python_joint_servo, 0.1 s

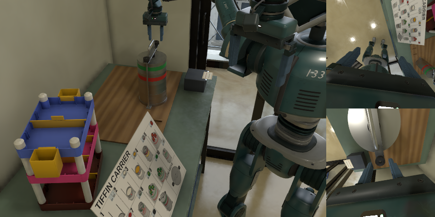R joints 54 133 -87 69 -59 77 75, -13 -750 308, -2 -1 -100, 62 -78 0, 45. L joints 153 10 -111 77 -30 100 -120, 352 16 586, 0 0 -100, 0 -100 0, 110. Torso joints 501. Base. Camera 889 318 916, -53 -60 -60, -74 67 -1
right.servo_j([0.945, 2.322, -1.525, 1.204, -1.036, 1.344, 1.304])
right.gripper.move(0.045)
left.servo_j([2.663, 0.178, -1.944, 1.352, -0.515, 1.740, -2.089])
left.gripper.move(0.110)
torso.move(0.501)
base.move(0.000, 0.000, 0.000)

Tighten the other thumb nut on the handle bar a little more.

right.servo_j([0.890, 2.391, -1.443, 1.241, -1.009, 1.407, 1.308])
left.servo_j([2.664, 0.180, -1.944, 1.354, -0.515, 1.740, -2.089])
